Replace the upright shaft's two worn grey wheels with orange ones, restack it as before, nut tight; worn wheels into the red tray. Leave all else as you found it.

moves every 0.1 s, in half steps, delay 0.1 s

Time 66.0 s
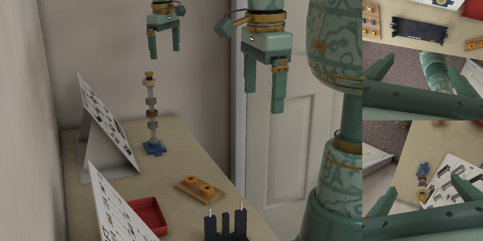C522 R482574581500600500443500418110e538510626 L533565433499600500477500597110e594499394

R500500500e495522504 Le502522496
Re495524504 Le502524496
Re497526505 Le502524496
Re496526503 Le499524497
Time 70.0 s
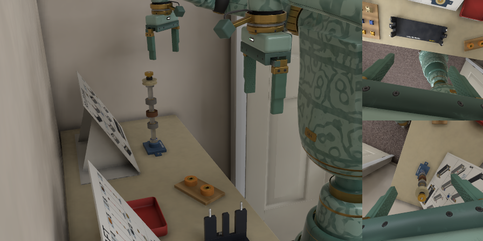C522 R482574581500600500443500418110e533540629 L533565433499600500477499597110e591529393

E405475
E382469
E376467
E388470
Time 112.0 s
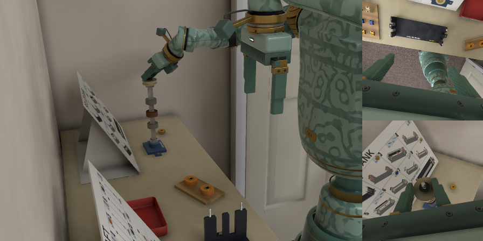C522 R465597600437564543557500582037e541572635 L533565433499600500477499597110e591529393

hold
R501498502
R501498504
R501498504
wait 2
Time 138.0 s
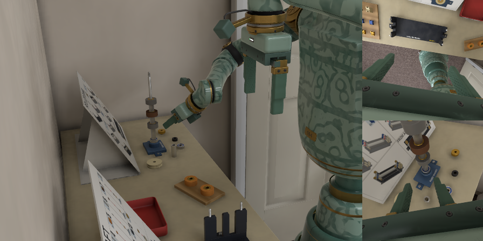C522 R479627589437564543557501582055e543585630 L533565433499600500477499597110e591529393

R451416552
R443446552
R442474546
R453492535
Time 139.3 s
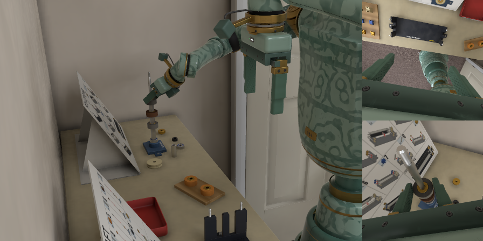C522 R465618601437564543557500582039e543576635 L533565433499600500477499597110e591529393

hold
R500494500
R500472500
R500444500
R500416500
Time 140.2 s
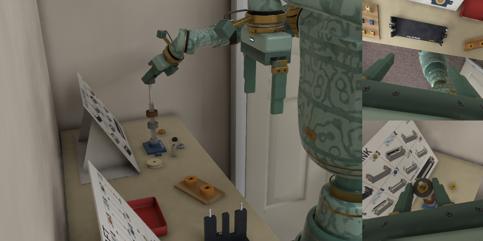C522 R465590601437564543557500582039e540567636 L533565434499600500477499597110e591529393

R497442472500494500500
R496484443500488500500
R495518419501482502500
R496538404501480502500
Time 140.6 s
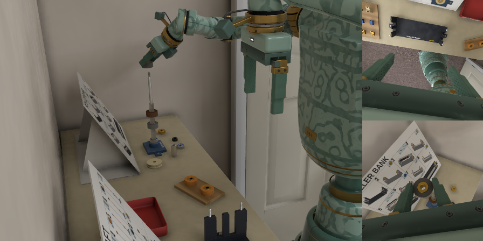C522 R464584592434565539551500586039e535568630 L533565434499600500477499597110e591529393

R496542398500478500500e469526452
R496544398500472500500e474524455
R496548396498466501500e481526457
R496550398498466501500
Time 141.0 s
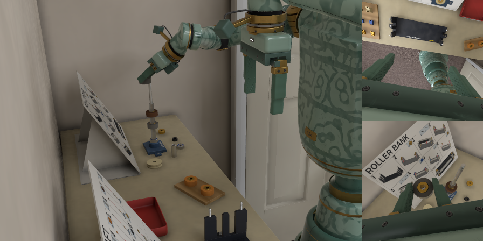C522 R463595568428564525533500595039e530573621 L533566433499600500477499597110e591529393

R496552398498466501500
R497554400498468501500
R497554400500470500500
R499554399500470500500
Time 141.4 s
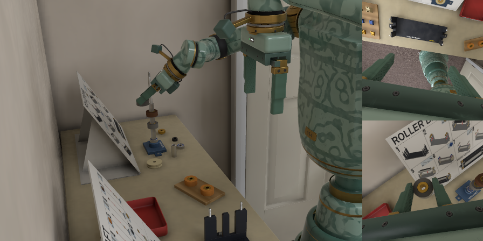C522 R462605549424564510513500599039e527580610 L533565433499600500477499597110e591529393

R499552401498470501500
R497552402498470501500
R497554400498472501500
R499554399498472501500
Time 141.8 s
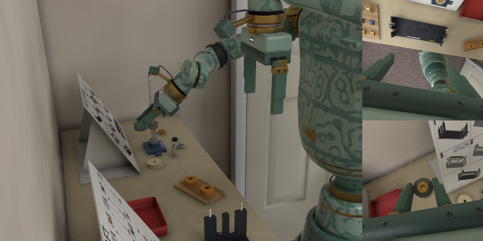C522 R461616528424565494492500600039e525584599 L533565434499600500477499597110e591529393

R499554401499470502500
R499554401498470501500
R500554403500472500500
R499552401500472500500
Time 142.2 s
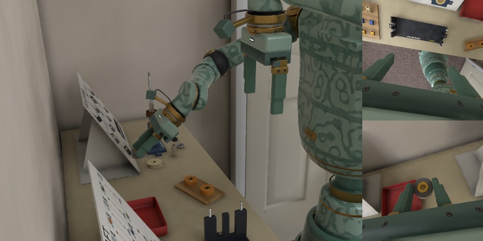C522 R461628507427564479473500596039e524587585 L533565434499600500477499597110e591529393

R501552401498470501500
R500552403498470501500
R500550411498474501500
R500546436500482500500
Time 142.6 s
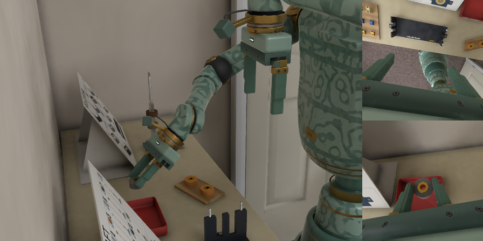C522 R460640486432564464453500588039e525588569 L533565433499600500477499597110e591529393

R501538463500488500500
R501522487
hold
hold
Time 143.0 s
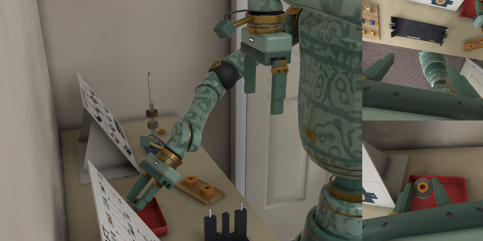C522 R461647478435565459447500585039e527589563 L533566433499600500477499597110e591529393

hold
R486516495
R475534490
R479546491
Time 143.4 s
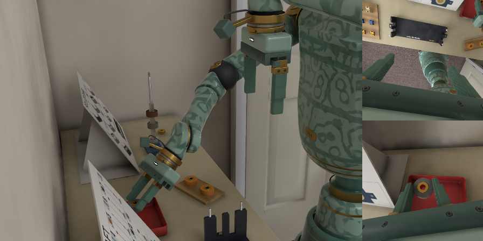C522 R458650477435565459447501585039e529589558 L533565434499600500477499597110e591529393

R491550496
R498542501
R502530501
R502516501
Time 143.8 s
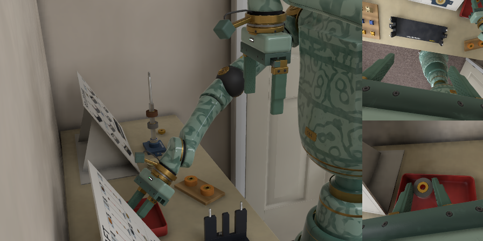C522 R457659477435565459447501585039e534591549 L533565433499600500477499597110e591529393

hold
hold
R500498500
hold
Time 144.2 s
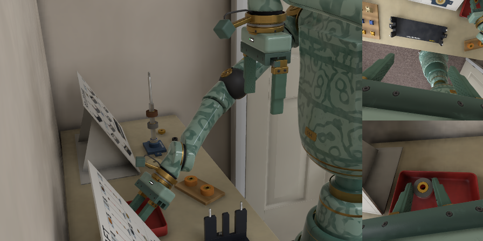C522 R457660477435565459447500585039e534592549 L533565433499600500477499597110e591529393

hold
hold
R500502500
R500508500
R502510499
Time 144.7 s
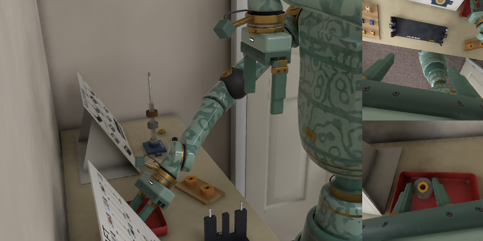C522 R457661477435565459447500585039e535592547 L533565433499600500477499597110e591529393

R502510499501500502500
R501510502
R501498502
hold
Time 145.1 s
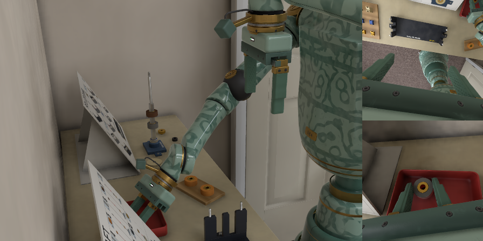C522 R457662477434564459447500585039e536592545 L534565434499600500477499597110e591529393

R501498502499500498500
hold
hold
hold
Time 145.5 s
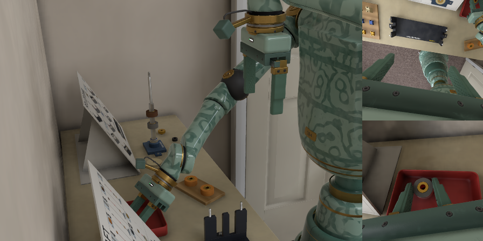C522 R457661477435564459447500585039e535592547 L533565433499600500477499597110e591529393

R500500500500500500511
hold
hold
R500498500
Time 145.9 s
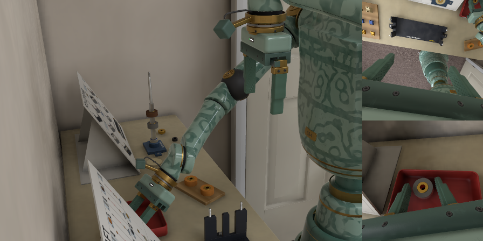C522 R457662477435565459447500585050e536592546 L533565433499600500477499597110e591529393

R500490500
R500474500
R502448508
R505420519500502500500
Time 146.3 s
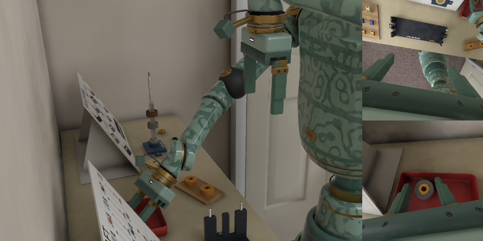C522 R457656477435564460447500585050e532591553 L533566433499600501477499597110e591529393

R510418545500510500497
R514436579500524500500
R516460603500532500500
R517472615500536500500
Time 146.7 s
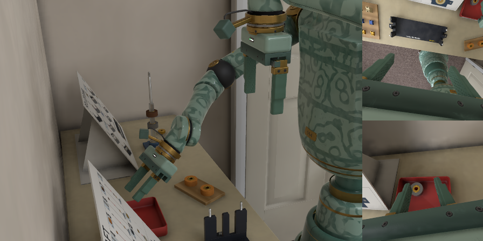C522 R459642492430564469460500592047e526591574 L533566433499600501477499597110e591529393

R516478620500536500497
R519480623500536500500
R519482623500536500500
R521482621500536500500
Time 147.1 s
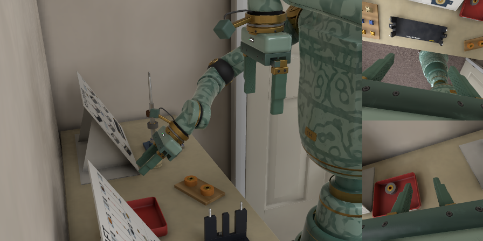C522 R464637520424564490487501599044e529594592 L533566433499600501477499597110e591529393

R521480623502538499497
R521480621502536499500
R521482623502536499500
R521482623502538499500e527494563
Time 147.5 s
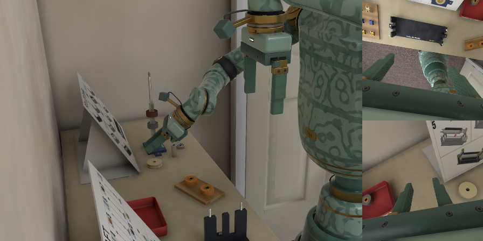C522 R467633542423564507509501600041e534595607 L533566433499600501477499597110e591529393

R521482623502538499496
R521480623502538499500
R525482622501536498500
R525480622499536498500
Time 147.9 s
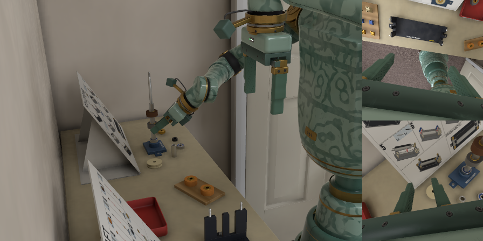C522 R472629568428564526534501594037e541593620 L533566433499600501477499597110e591529393

R517482624500536500497
R505484623502536499500
R487488609502530499500
R463492582
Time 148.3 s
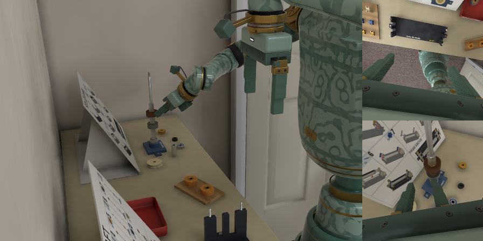C522 R473625592436564542555501583034e546587631 L533565434499600501477499597110e591529393

R453496558
R460498537
R476500519
R491500506
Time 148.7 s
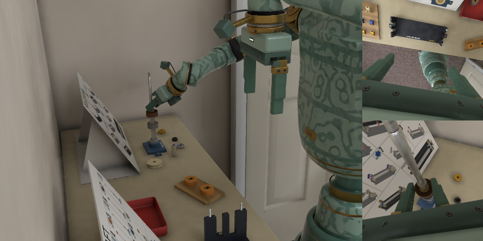C522 R465625601437564543557500582034e546584633 L533565434499600500477499597110e591529393

hold
hold
R501500502500500500476
hold
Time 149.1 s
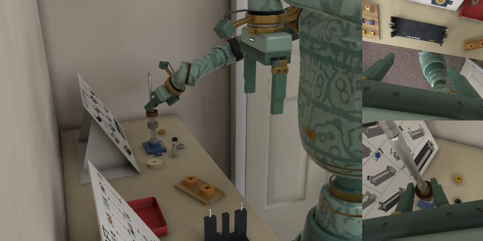C522 R465625601437564543557500582017e546584633 L533565433499600500477499597110e591529393

R500498500
hold
R500488500
R500468500
R500442500
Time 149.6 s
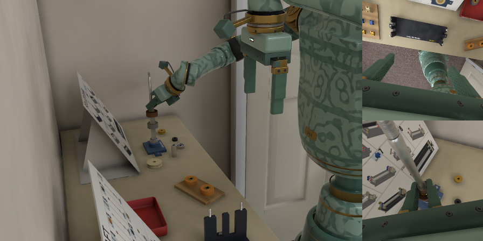C522 R465623601437564543557500582017e546583633 L533565434499600500477499597110e591529393

R500418500
R500404500
R500400500
R500400500
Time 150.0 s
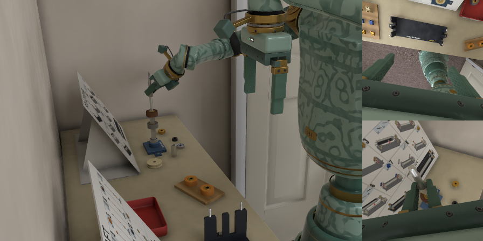C522 R465606601437564543557501582017e544578634 L533565434499600500477499597110e591529393

R500398500
R500410506
R499430519500498500500
R499460544500494500500
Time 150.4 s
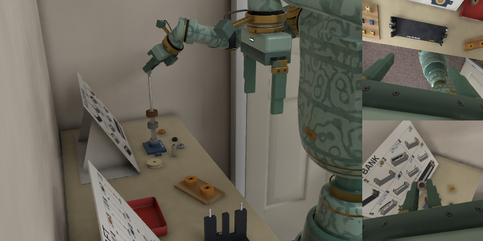C522 R465587602437564543556501583017e541572635 L533566433499600500477499597110e591529393

R502502570500490500500
R499536585500488500500
R497560583500486500500
R492578574500484500500
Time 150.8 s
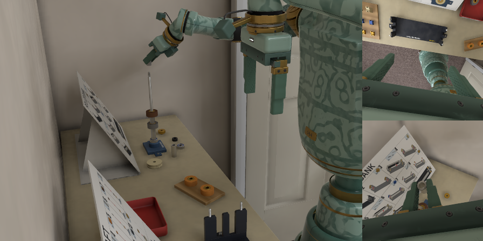C522 R464590618434565538550500587017e554566646 L533565434499600500477499597110e591529393

R488590559500480500500
R487598545500480500500
R486604535498480501500
R484608527499482502500
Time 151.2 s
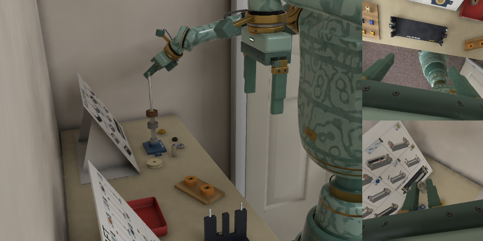C522 R461610629429565528537500593017e561564650 L533565434499600501477499597110e591529393

R485610520501484502500
R485610514500484500500
R484610510500484500500
R484610510500486500500
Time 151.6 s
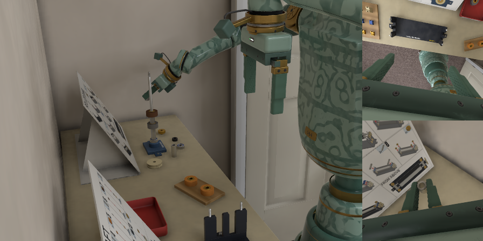C522 R457630632426564521528500596017e560573648 L533565434499600500477499597110e591529393

R487612507500488500500
R491604504500490500500
R497588503
R500566500
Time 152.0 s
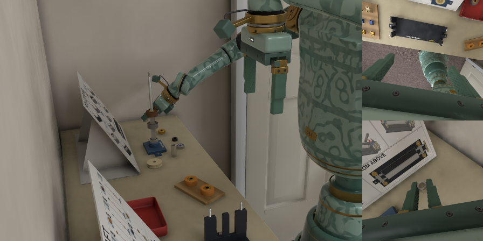C522 R454652634425564515520500598017e557584641 L533565434499600500477499597110e591529393

R504546499
R504528499
R501512498
hold
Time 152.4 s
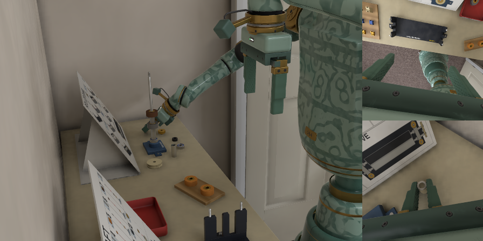C522 R454661634425564515520500598017e557589638 L533565434499600500477499597110e591529393

R500500500
hold
hold
R502500499
R502506499
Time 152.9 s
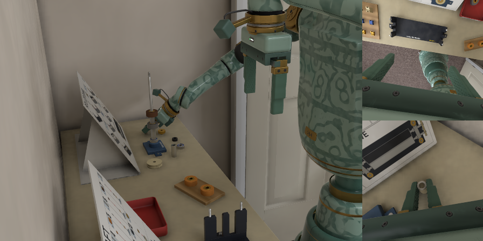C522 R454661634425564515520500598017e556589638 L533565434499600500477499597110e591529393

R500510500
R500510500
R502498499
hold
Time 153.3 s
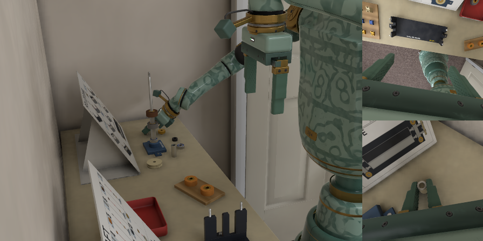C522 R454662634425564515520500598017e556590637 L533565433499600500477499597110e591529393

hold
hold
hold
R500500500
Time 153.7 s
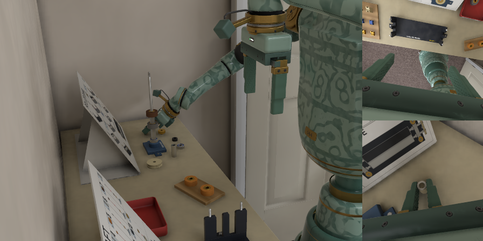C522 R454662634425564515520500598017e556589637 L533565433499600500477499597110e591529393

R500500500500500500516
hold
hold
hold
R500494500
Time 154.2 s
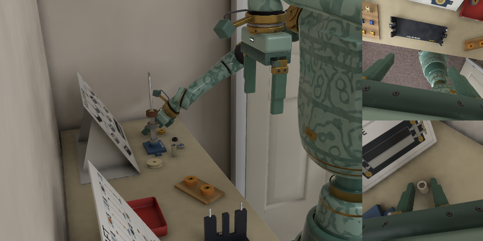C522 R454662634425564515520500598033e556589637 L533565434499600500477499597110e591529393

R500472500
R502444499
R512416491498502501500
R527402478498506501500
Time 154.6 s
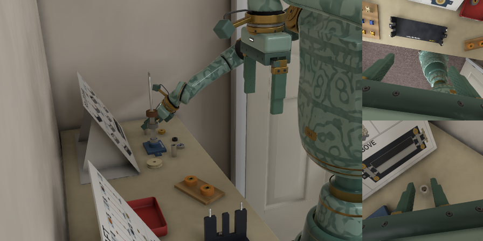C522 R456649633425564516521501598033e558582642 L533565434499600500477499597110e591529393

R548412463500512500500
R566426450500516500500
R576436441500518500500
R577440439499520498500
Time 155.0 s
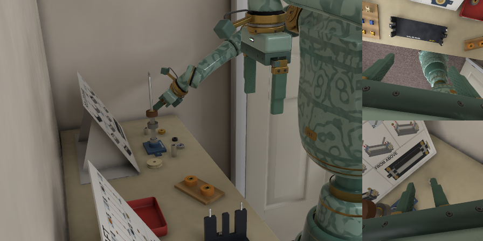C522 R467635624427564523530501595033e563572649 L533566433499600500477499597110e591529393

R574442435501522498500
R569448431502522499511
R545468418500524500500
R517492407500526500522
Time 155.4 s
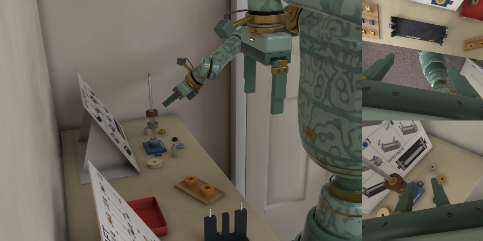C522 R482625606432564536547501588056e562576647 L533565434499600500477499597110e591529393

R478516417500524500500
R447528439502518499500
R432526478502510499500
R433514511501504502500
